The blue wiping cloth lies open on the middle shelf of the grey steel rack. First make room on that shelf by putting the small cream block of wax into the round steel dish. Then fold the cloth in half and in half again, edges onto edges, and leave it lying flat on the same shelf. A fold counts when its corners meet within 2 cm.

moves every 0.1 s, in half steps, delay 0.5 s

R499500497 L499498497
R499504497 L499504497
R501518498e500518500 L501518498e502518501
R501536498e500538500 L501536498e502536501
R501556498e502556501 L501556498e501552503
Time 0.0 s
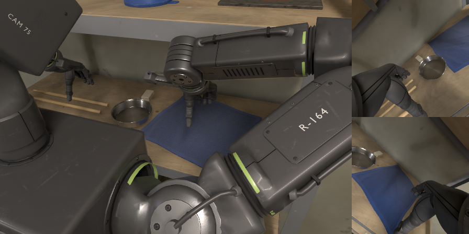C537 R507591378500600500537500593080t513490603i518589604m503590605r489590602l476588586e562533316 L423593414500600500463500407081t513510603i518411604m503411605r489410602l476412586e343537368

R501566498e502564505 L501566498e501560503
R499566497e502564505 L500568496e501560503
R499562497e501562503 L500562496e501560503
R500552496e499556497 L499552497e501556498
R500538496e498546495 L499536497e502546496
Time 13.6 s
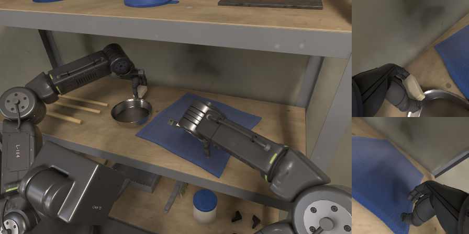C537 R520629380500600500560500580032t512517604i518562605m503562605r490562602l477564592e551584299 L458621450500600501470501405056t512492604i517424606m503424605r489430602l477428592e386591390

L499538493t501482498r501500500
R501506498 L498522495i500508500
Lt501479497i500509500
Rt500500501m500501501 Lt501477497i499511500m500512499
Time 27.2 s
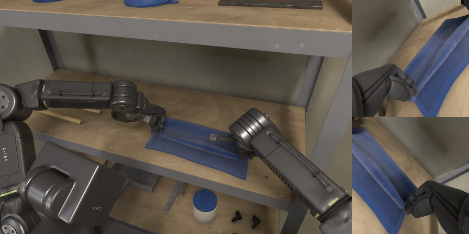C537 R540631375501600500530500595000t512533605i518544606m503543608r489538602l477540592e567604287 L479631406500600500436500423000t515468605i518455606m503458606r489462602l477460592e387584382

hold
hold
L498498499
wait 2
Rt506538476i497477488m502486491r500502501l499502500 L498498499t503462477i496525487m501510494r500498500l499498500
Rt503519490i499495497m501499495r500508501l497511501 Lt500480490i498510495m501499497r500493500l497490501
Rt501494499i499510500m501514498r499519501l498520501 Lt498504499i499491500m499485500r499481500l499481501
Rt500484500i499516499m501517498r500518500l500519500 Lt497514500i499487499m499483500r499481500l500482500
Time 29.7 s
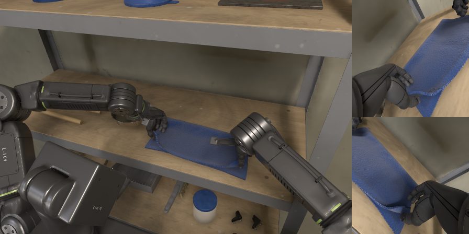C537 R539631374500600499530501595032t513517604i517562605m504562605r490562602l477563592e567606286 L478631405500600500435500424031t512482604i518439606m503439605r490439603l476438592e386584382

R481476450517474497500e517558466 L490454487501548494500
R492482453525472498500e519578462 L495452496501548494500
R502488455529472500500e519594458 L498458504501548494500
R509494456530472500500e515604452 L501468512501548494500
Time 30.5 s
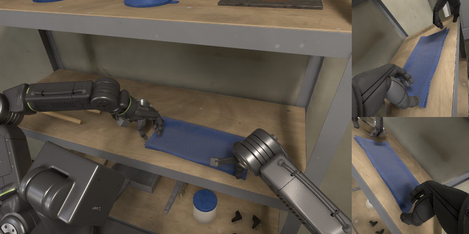C537 R534628361501600510510490599032t513517604i517562605m504562605r490562602l477563592e572621276 L475624398505600500411504455031t512482604i518439606m503439605r490439603l476438592e377592386

R531496430539490502500e462620428 L508500532502548495500
R535488426534498502500e456600432 L510502533502548495500
R536474428522506501500e463554446 L509504535501548494500
R535458435504512500500e480504465 L509504535501548494500
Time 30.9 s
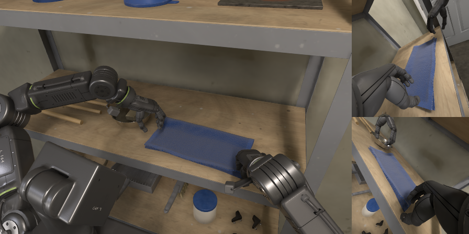C537 R536628355498596528495472596032t513517604i517562605m504562605r490562602l477563592e572639268 L476620401508600499402507480031t512482604i518439606m503439605r490439603l476438592e378598392

R531448446491514500500e495462481 L508504532501546494500
R525446459483514499500e501434483 L509502530501542494500
R521450468480514500500e496422474 L508502527501538494500
R516456474482512501500e486420468 L507502525502534495500e530514511
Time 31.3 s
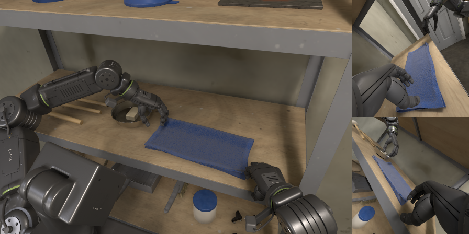C537 R541626345495588547491453588032t513517604i517562605m504562605r490562602l477563592e566655258 L478620406510599497401510505031t512482604i518439606m503439605r490439603l476438592e382604397

R511460481485510500500e480424465 L504502521502530496500e536514512
R506472487e483444475 L502500514502522496500e527510508
R501482494
hold
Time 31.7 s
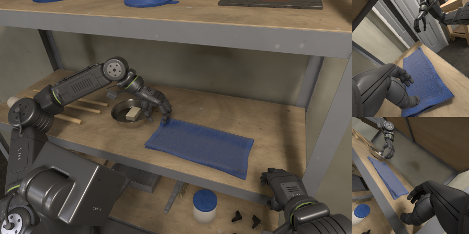C537 R547619336498590545497455589032t513517604i517562605m504561605r490562602l477563592e565648254 L480621411512599494405513529031t512482604i518439606m503439605r490439603l476438592e389609401

hold
hold
hold
L496514500
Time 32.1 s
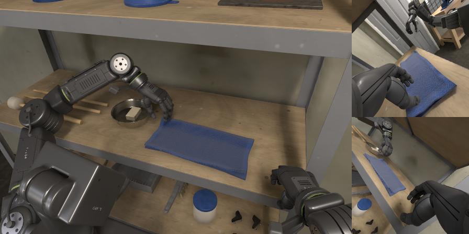C537 R549614333500593537502463593032t513517604i517562605m504561605r490562602l477563592e562639249 L481621414513599493411515544031t512482604i518439606m503439605r490439603l476438592e393610403

L495532502500498500500
L494552504
L494566504
L494566504500498500500
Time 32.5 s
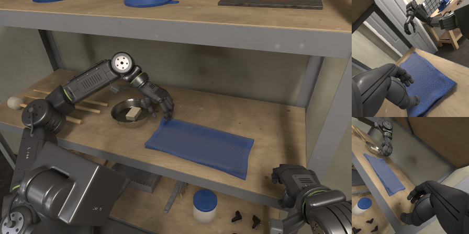C537 R549613333500593537502463593032t513517604i517562605m504561605r490562602l477563592e562638249 L481621414514599493412515545031t512482604i518439606m503439605r490439603l476438592e393610403

L494558504
L495542502e488514503
L496530500
hold
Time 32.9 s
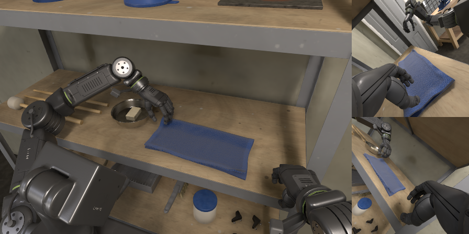C537 R549613333500593537502463593032t513517604i517562605m504561605r490562602l477563592e562638249 L480628415513599493412515544031t512482604i518439606m503439605r490439603l476438592e391614404

L498508499
Lt501500501
hold
hold
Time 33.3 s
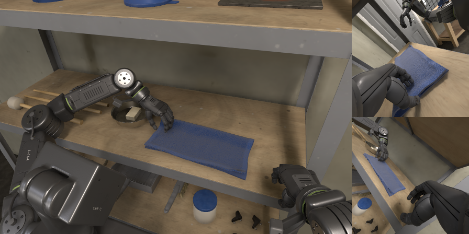C537 R549613333500593537502463593032t513517604i517562605m504561605r490562602l477563592e562638249 L480636415514599493411515544031t512482604i518439606m503439605r490439603l476438592e389617405

L501506498t501496500i500506500m500505500r500506500l501505500
L503506497t501495500
L506506496i500506500m500505500r500506500l500505500
L506506496t500495500i500507500m500505500r500506500l500505500
L507506494t500495500i500507500m500505500r500506500l500505500
L506506496i500507499m500505500r500506499l500506500
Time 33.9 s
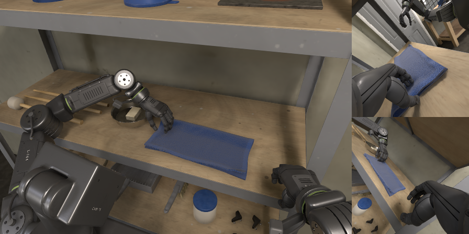C537 R549613333500593537502463593032t513517604i517562605m504561605r490562602l477563592e562638249 L480636415513599494411515544030t512481605i518439606m503439605r490439603l476438592e389617405

L506506496t500495500i500508499m500505500r500506499l500505500
L506506496t500495500i500507499m500505500r500506500l500506500
L504506495t500494500i500507500m500505500r500505500l500506500
L504506495t500493499i500507499m500505500r500505500l500506500
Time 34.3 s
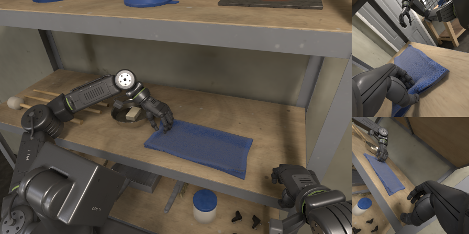C537 R549613333500593537502463593032t513517604i517562605m504561605r490562602l477563592e562638249 L481636415513599493411515544019t512477605i518447606m503446605r489447603l477445592e390617405

L506506496t500497499i500508498m500505500r500506500l500506500
L506506496i500503499m500506500r500506500l501505500
Lm500506500
L503506497m500506500
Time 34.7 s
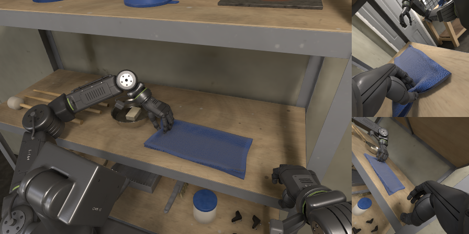C537 R549613333500593537502463593032t513517604i517562605m504561605r490562602l477563592e562638249 L482636414514599493411515544009t512474605i518453606m503451605r489454603l476452592e390617405

L503498497t502485496i499507497m501503498
L506490496t504468488i498515493m501507495
L511474494t507456476i497522488m501510493
L516458489t507454473i497524486m501512493
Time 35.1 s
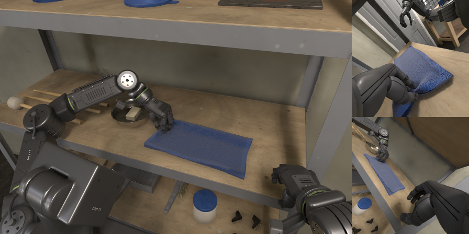C537 R549613333500593537502463593032t513517604i517562605m504561605r490562602l477563592e562638249 L483636414514599493411515544007t512477606i518458605m503456606r489460603l477459592e391617405

L516450488
L516452488
L510464491
Li496526484m500514492
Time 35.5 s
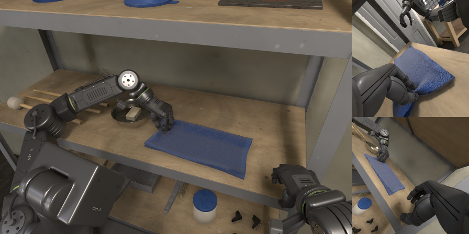C537 R549613333500593537502463593032t513517604i517562605m504561605r490562602l477563592e562638249 L484635414513599493411515544004t512475605i518459605m503458605r489462603l477460592e392616405

Lt507457473
hold
hold
hold
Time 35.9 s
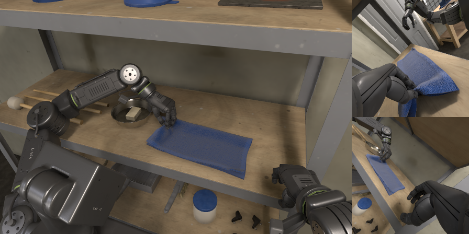C537 R549613333500593537502463593032t513517604i517562605m504561605r490562602l477563592e562638249 L487628412513599493411515544002t512472605i518458605m504457606r489462603l477460592e396613404

L516480489504498500500e515480491
L535462480512498499500e532464486
L561444466516498498500e554450478
L579438456521498498500e569446472
L594444450521498496500e582448468
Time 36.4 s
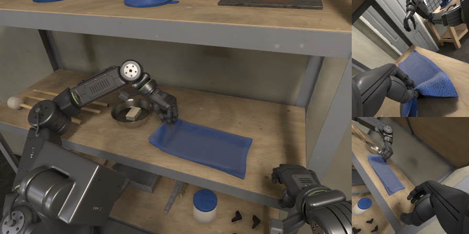C537 R549613333500593537502463593032t513517604i517562605m504561605r490562602l477563592e562638249 L487626412513599493411515544002t512471605i518457606m504457606r489462603l477460592e397612404

L603456445521498496500e591452463
L607472442521498496500
L610488439521498496500
L609508441521498496500
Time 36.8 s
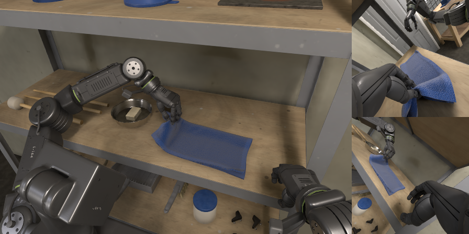C537 R549613333500593537502463593032t513517604i517562605m504561605r490562602l477563592e562638249 L493621409514599499411513544002t512471605i518457606m504457606r489462603l477460592e403606401

L609524441521498496500e586486459
L604542443521498496500e581492461
L598554447521498496500e575498463
L584560454518500495500e566506470
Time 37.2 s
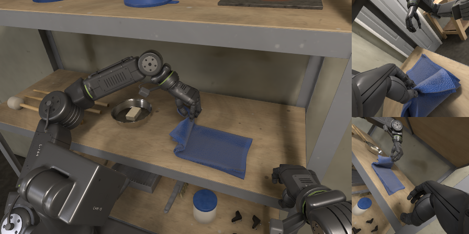C537 R549613333500593537502463593032t513517604i517562605m504561605r490562602l477563592e562638249 L510614401515598510411509544002t512471605i518457606m504457606r489462603l477460592e417599396

L569558463515500496500e556512477
L550550472e544514484
L536538479508500497500e532516492
hold
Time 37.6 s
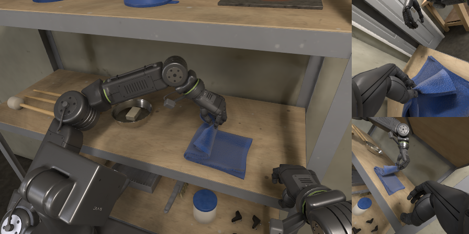C537 R549613333500593537502463593032t513517604i517562605m504561605r490562602l477563592e562638249 L527618393516597521410505544001t512471605i518457606m504457606r489462603l477460592e430597389

L510510493
hold
L499500497
hold
